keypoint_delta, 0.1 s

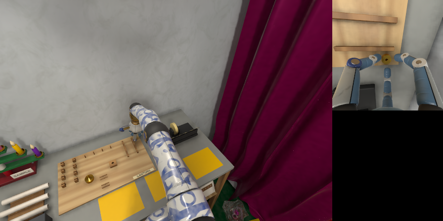R -197 821 708, -13 99 9, -1 -9 100, 35, tips 0 -25 147, 22 13 147, -23 13 146. Base. Camera 857, 0 65 76, 100 0 0

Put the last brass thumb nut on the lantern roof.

R500509499500500507500500498t500501500i499499500m500500500
